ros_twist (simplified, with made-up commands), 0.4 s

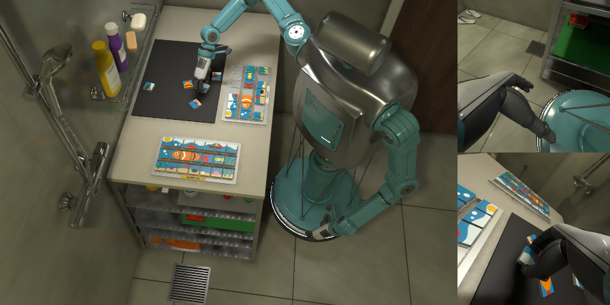R 347 -491 854, 0 0 -100, 88 48 0, 36, tips 15 22 124, 21 72 126, 4 73 125. L 213 190 472, -42 -52 -75, -87 -3 50, 96, tips 15 12 123, 21 -106 124, 4 -106 125. Base. Camera 954 572 2219, -31 -44 -84, -82 57 0

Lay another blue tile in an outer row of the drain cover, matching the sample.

right_twist: {linear: {x: -0.044, y: 0.026, z: 0.015}, angular: {x: -0.01, y: -0.01, z: 0.74}}
right_gripper: {position: 0.021}
right_thumb: {thumb_x: 0.000, thumb_y: 0.000, thumb_z: 0.000}
right_index: {index_x: 0.000, index_y: 0.000, index_z: 0.000}
right_middle: {middle_x: 0.000, middle_y: 0.000, middle_z: 0.000}
left_twist: {linear: {x: 0.000, y: 0.000, z: 0.000}, angular: {x: 0.00, y: 0.00, z: 0.00}}
left_gripper: {position: 0.096}
left_thumb: {thumb_x: 0.000, thumb_y: 0.000, thumb_z: 0.000}
left_index: {index_x: 0.000, index_y: 0.000, index_z: 0.000}
left_middle: {middle_x: 0.000, middle_y: 0.000, middle_z: 0.000}
cmd_vel: {linear: {x: 0.000, y: 0.000}, angular: {z: 0.000}}
